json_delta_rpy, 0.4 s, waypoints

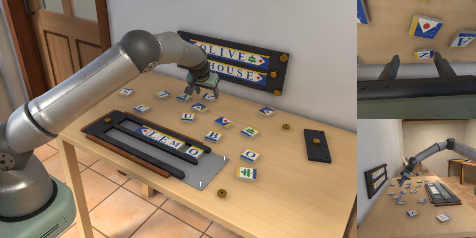R 767 -109 932, 53 7 -84, -13 99 1, 69. Base. Camera -205 -672 1512, 69 50 -53, 59 -81 0

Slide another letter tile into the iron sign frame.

{"arm": {"position": {"x": 73.0, "y": 29.9, "z": -15.0}, "rotation": {"roll": -0.1, "pitch": -1.4, "yaw": 1.4}}}
